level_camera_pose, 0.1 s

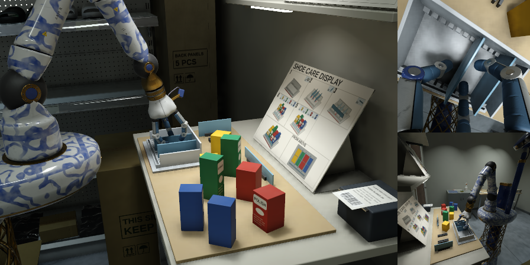R -101 463 1194, 25 96 12, 26 5 -96, 40, tips 0 -28 146, 24 14 146, -24 14 146. Base. Camera 1388, -1 35 94, 100 4 0
R475616549525596512526505404040t500500500i500500500m500500500 B500500500

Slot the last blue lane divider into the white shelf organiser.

R475608549525596512526505404040t500501500
